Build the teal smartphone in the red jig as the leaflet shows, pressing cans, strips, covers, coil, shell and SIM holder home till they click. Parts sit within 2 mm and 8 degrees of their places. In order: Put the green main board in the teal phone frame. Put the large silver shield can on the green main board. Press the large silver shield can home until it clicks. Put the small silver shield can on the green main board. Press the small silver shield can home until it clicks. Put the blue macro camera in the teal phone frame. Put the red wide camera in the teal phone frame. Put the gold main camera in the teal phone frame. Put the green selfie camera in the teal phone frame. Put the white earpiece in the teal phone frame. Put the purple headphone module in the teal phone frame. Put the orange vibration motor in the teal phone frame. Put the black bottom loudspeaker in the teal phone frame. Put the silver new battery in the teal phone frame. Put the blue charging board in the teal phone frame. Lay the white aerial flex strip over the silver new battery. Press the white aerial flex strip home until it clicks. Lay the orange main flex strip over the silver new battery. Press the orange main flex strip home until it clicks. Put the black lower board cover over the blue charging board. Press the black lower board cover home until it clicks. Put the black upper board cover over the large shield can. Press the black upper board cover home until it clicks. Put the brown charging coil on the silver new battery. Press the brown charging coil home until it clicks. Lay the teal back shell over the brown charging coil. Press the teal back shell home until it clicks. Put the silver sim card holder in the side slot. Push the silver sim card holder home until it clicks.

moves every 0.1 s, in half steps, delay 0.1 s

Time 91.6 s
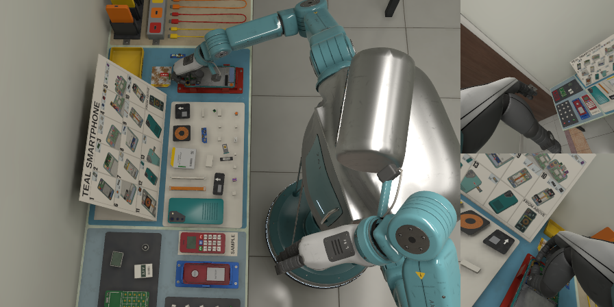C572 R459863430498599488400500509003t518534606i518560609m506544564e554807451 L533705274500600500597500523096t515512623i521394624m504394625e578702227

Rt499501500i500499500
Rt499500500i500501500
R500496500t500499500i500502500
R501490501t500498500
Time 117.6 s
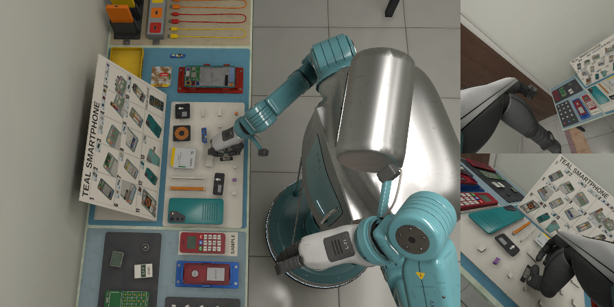C572 R491858362500599488400500493004t518533606i518561608m507543574e563829423 L533705274500600500597500523096t515512623i521394624m504394625e578702227

R521516454e501512472
R513516467
R508514482500498500500
R503512492
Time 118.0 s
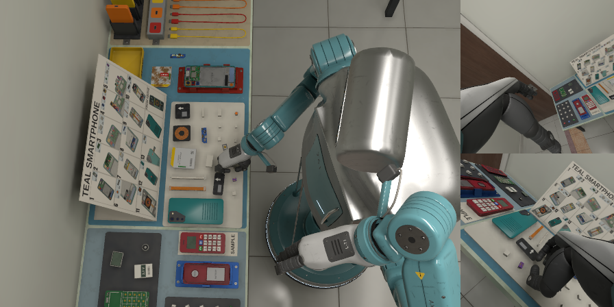C572 R495861353501599488400500491004t518533606i518561608m507543574e564831418 L533705274500600500597500523096t515512623i521394624m504394625e578702227

hold
R500502500
hold
hold
R502508493
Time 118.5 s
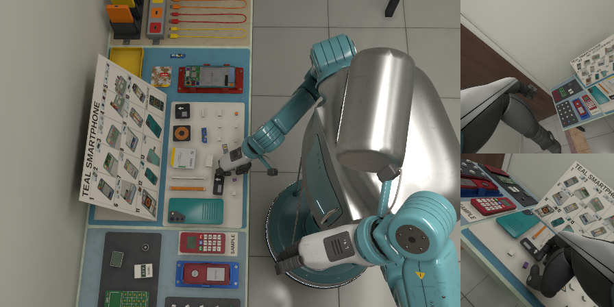C572 R495862352501599488400500490004t518533606i518561608m507543574e564831418 L533705274500600500597500523096t515512623i521394624m504394625e578702227

R502516487
R502522485499500499500
R502522487
R500516494
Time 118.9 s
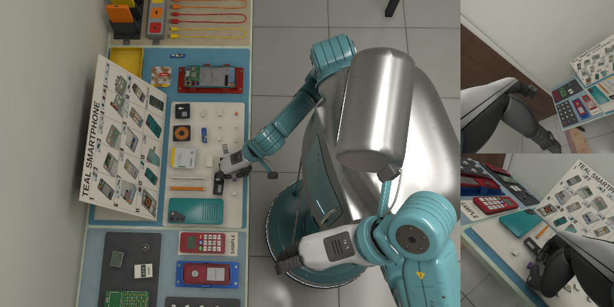C572 R496866350501599488400500490004t518533606i518561608m507543574e564832415 L533705274500600500597500523096t515512623i521394624m504394625e578702227

R499510499
hold
hold
hold
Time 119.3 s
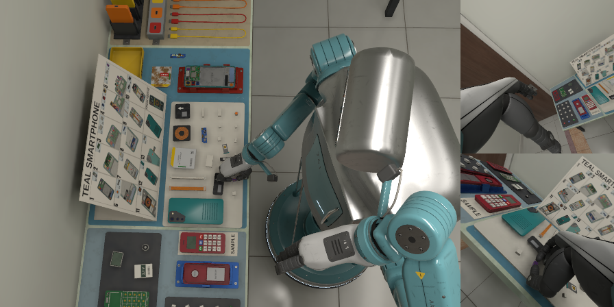C572 R496868349501599488400500490004t518533606i518561608m507543574e565832415 L533705274500600500597500523096t515512623i521394624m504394625e578702227

Rt500505500i501495500
hold
Ri501495500
Rt500499499i500498498
Rt500501498i500496497m500500498
